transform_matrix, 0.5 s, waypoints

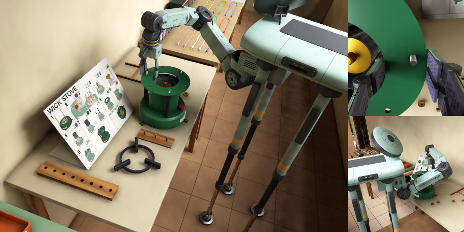R 568 266 224, 0 0 -100, 98 18 0, 53. Base. Camera -123 1125 959, 39 -63 -67, -80 -60 10
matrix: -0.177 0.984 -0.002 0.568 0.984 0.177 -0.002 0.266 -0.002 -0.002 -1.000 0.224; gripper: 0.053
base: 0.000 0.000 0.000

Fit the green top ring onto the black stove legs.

matrix: -0.186 0.983 -0.002 0.568 0.983 0.186 -0.004 0.268 -0.003 -0.003 -1.000 0.224; gripper: 0.043
